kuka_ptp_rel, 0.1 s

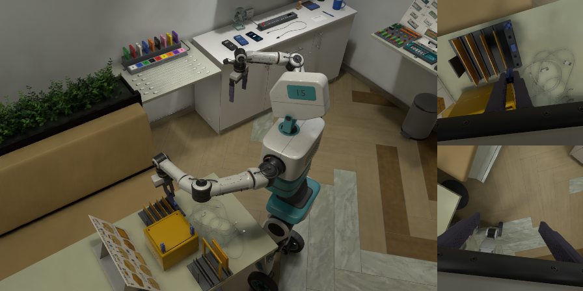R joints 125 40 -110 82 -65 98 -142, 501 -259 393, 0 0 -100, 0 -100 0, 128. L joints 98 57 -108 76 -79 86 -13, 489 411 175, -13 -3 -99, -49 -87 9, 15. Torso joints 391. Base. Camera -399 1376 1906, 37 -59 -72, -84 -55 2

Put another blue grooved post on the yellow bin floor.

R: PTP_REL {A1 -0.01, A2 0.11, A3 -0.03, A4 0.21, A5 -0.04, A6 -0.10, A7 0.08}
L: PTP_REL {A1 0.44, A2 2.09, A3 1.84, A4 -1.03, A5 -1.18, A6 2.76, A7 -2.97}
L: GRIP(0.1)
SET_torso({t1 0.9})
